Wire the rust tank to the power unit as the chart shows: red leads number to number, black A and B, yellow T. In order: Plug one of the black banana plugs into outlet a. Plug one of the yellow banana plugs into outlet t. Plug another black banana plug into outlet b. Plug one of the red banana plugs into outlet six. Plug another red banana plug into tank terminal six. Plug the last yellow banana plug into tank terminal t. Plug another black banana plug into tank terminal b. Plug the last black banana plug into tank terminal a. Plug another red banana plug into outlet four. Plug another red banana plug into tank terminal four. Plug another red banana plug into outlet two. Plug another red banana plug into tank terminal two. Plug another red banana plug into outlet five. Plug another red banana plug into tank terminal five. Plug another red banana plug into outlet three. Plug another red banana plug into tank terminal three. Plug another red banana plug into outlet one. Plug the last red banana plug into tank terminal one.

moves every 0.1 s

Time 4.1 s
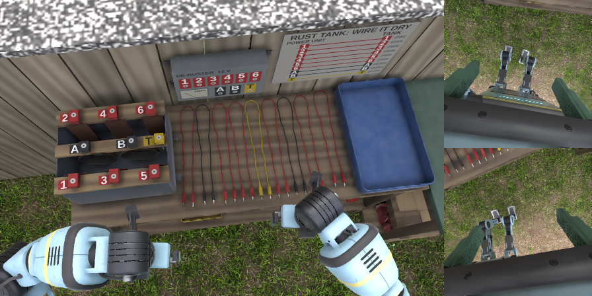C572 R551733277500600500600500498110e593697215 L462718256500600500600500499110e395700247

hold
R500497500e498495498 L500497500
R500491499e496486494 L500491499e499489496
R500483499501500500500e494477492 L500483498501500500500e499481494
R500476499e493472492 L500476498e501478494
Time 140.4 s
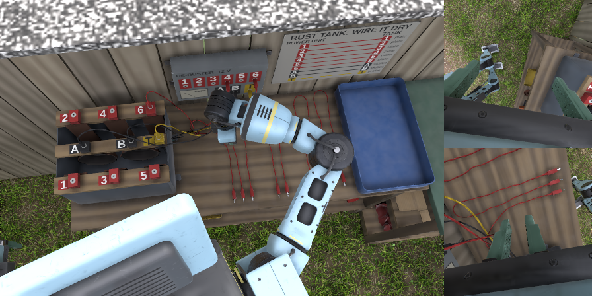C572 R511774347519598494496494400022e571720318 L370747247500600500490500599110e338712180

R502533475490529495500e498510502
R502534476490529494500
R503534476491529493500
R502534478492529492500
R502534480493529491500
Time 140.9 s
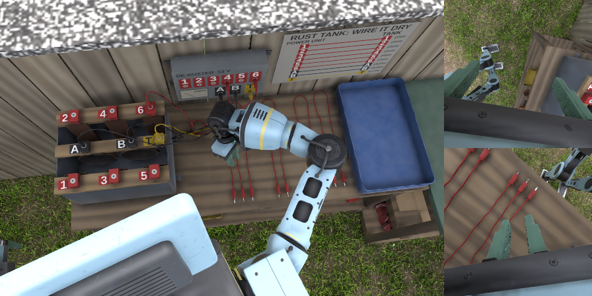C572 R512790334519593468448482417022e570727319 L370747248500600500490500599110e338712180

R502534481494529490500
R502533483495529490500
R502531484497529489500e501510499
R502529486498529489500e501508499
R501527489499527490500
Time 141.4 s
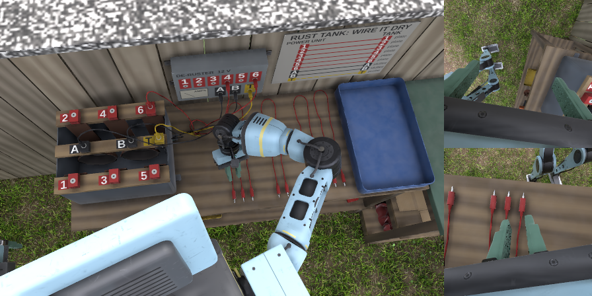C572 R513810324512585449407492464022e570734319 L370747248500600500490500599110e338712180

R501521492499521492500
R500513496500514494500
R500506498501507497500
hold
hold
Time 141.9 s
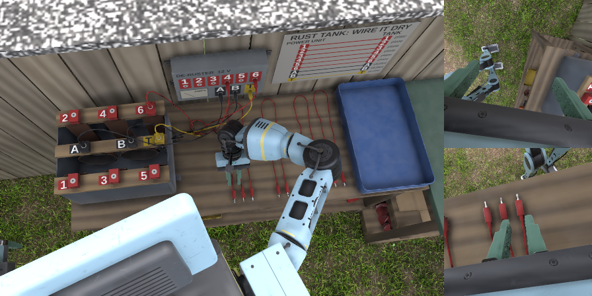C572 R513816322508584446401501487022e571737318 L370747248500600500490500599110e338712180

hold
R500509493
R500518485499500501500
R501521483
R501520486500501500500
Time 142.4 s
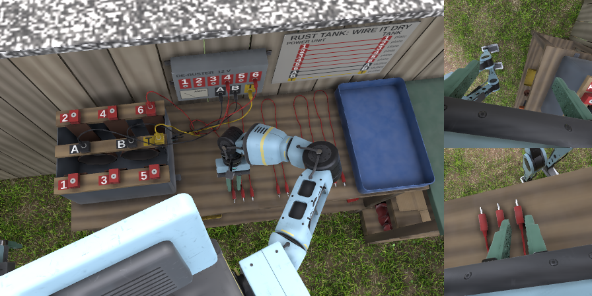C572 R514823317507584446401500487022e572739318 L370747247500600500490500599110e338712180

R500517491
R500513496
hold
R500502500
hold
hold
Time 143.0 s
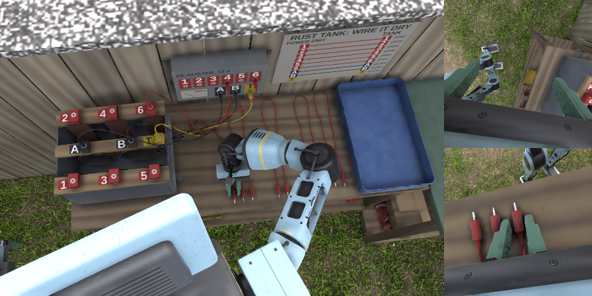C572 R514828314507584446401500487022e571742318 L370747247500600500490500599110e338712180

R500500500500500500478
hold
hold
hold
R500497500
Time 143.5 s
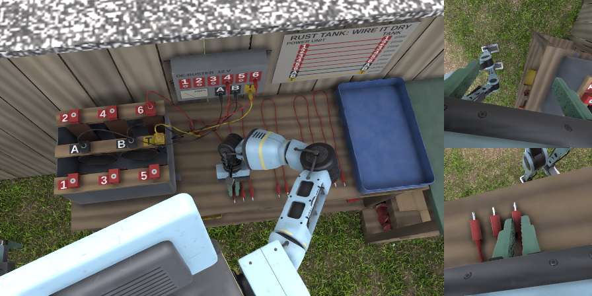C572 R514828314507584446401500487012e571742318 L370747248500600500490500599110e338712180

R500492500
R499483500501499502500
R498471501502498505500
R496460503505497510500
R492451505509495516500e527479484
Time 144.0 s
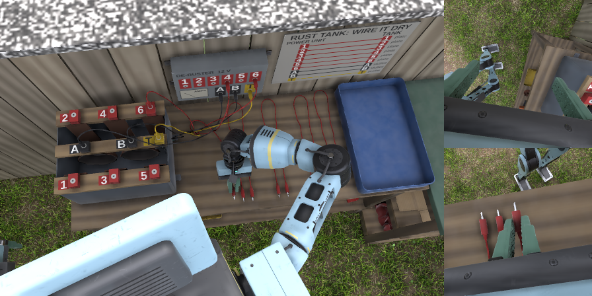C572 R512813315499587451402490483012e577737315 L370747248500600500490500599110e338712180

R486448507511494520500e527479482
R480447510512494521500
R475449514512495520500
R470451517512495519500
R466453519512496518500
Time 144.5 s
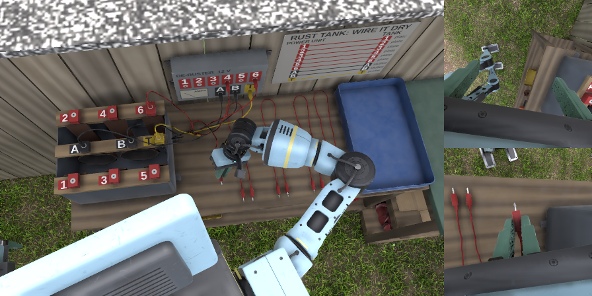C572 R501787321472591469413463469012e587728308 L370747247500600500490500599110e338711180

R464455521513497518500
R462458522513497516500
R459459523512497515500e487490511
R457462524512498514500e483488513
R456464525513498513500
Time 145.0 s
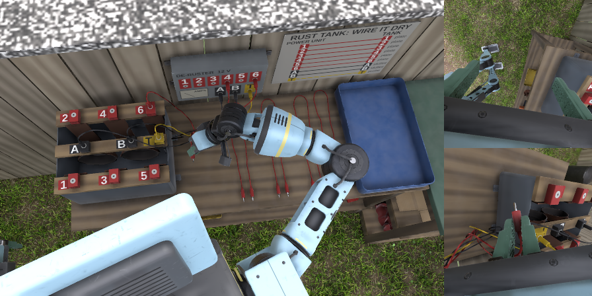C572 R479764333447584488428448453012e581723313 L370747248500600500490500599110e338712180

R455467526513498511500
R455469526513499510500
R453471527514499510500
R452474527515498509500
R451477528515498507500e463490514
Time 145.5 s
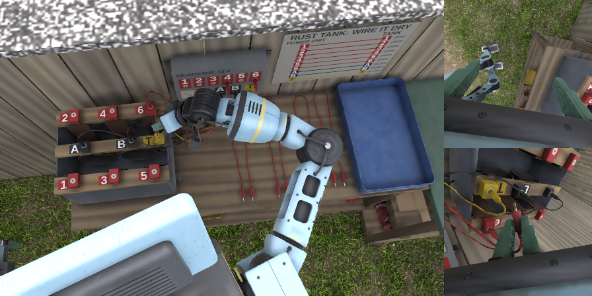C572 R451746349431572507442450436012e564719322 L370747248500600500490500599110e338712180

R450480529516498506500e459490513
R450485529518498505500e458492511
R450492530519497504500
R451500530521495503500
R453512528522494501500
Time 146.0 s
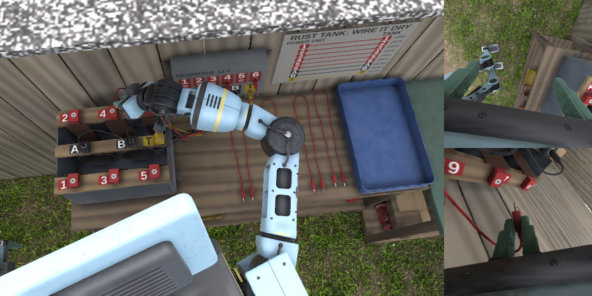C572 R426740363425562523450469419012e541716327 L370747247500600500490500599110e338712180

R461524523522493499500
R472533517521493498500
R484536512517494498500
R493534509510496499500
R498527507505498499500e496510500
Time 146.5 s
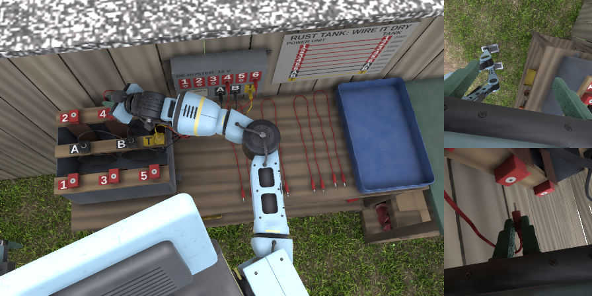C572 R412757372423555533460499408012e528725329 L370747248500600500490500599110e338712180

R499518505
R500509502
R500506500
hold
hold
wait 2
